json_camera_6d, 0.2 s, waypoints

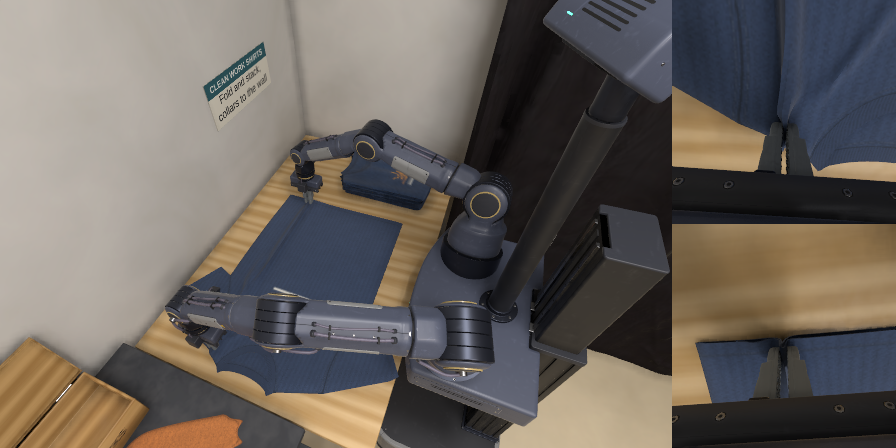R -105 -94 1389, 4 67 74, 92 27 -28, 7. L -346 338 1008, 3 67 74, 92 27 -28, 4. Base. Camera 980, -5 -67 -74
{"right": {"position": [-0.105, -0.094, 1.389], "rotation": [0.387, -0.696, 0.604, 0.921, 0.266, -0.284], "gripper": 0.007}, "left": {"position": [-0.346, 0.338, 1.008], "rotation": [0.391, -0.691, 0.608, 0.920, 0.270, -0.284], "gripper": 0.004}, "base": [0.000, 0.000, 0.000]}

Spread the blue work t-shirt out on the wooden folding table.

{"right": {"position": [-0.106, -0.110, 1.372], "rotation": [0.388, -0.696, 0.604, 0.922, 0.290, -0.258], "gripper": 0.002}, "left": {"position": [-0.347, 0.324, 0.991], "rotation": [0.386, -0.696, 0.606, 0.922, 0.288, -0.258], "gripper": 0.006}, "base": [0.000, 0.000, 0.000]}
